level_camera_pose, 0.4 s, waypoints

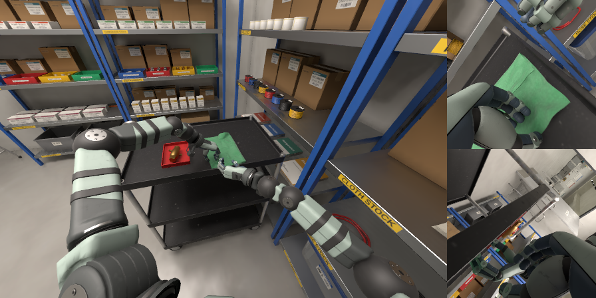R 20 438 447, -18 14 97, -98 5 -19, 30, tips 13 18 104, 17 60 105, 4 61 105, -11 61 102. L -56 497 534, 3 100 2, -95 3 -31, 24, tips 13 -21 104, 17 -58 105, 3 -58 105, -11 -58 102. Head 32 39. Camera 1360, 0 63 78, 100 0 0
R505609362482514597402505481030t500500500i500500500m500500500r500500500 L486624384503600502405503469024t500500500i500500500m500500500r500500500 E500500

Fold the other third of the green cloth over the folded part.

R505610362482514597402505481030 L486625384503600502405503469014t500495500i500506500m500505500r500505500
